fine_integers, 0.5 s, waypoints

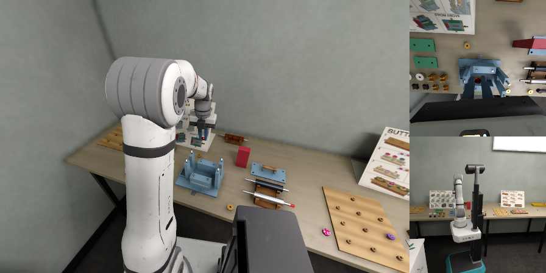R 17 -493 222, 0 1 -100, -100 8 0, 14. Base. Head -82 39. Camera -64 63 685, 10 -77 -63, -99 -13 0
1669,-49290,22161,-21267,22996,137,1437,0,0,0,-14394,6834

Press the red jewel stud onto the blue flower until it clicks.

1695,-49174,22196,-21370,22906,92,43,-9715,197,-2516,-14386,6834
